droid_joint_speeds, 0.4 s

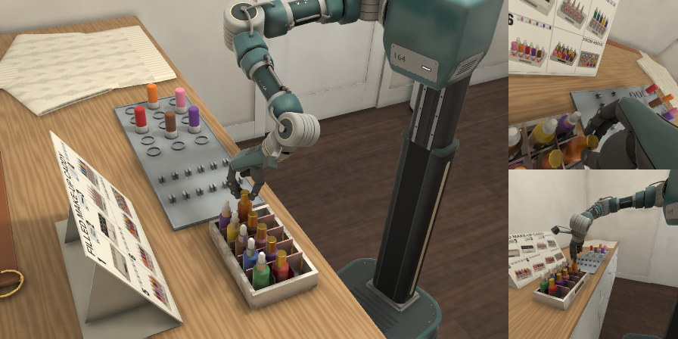R joints 85 22 -108 97 58 -100 142, 537 -78 130, 2 -1 -100, 46 -89 2, 14, tips 15 32 124, 24 62 125, 6 61 125, -10 43 56, -22 42 51. Torso joints 817. Base. Camera 1141 661 913, -52 -61 -60, -77 64 2

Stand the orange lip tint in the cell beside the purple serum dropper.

[-0.08, -0.04, -0.08, -0.09, -0.06, 0.10, 0.04, 1.00, 0.000, 0.000, 0.000, 0.000, 0.000, 0.000, 0.000, 0.000, 0.000, 0.000, 0.000, 0.000, 0.000, 0.000, 0.000, 0.001, 0.000, 0.000, 0.000]
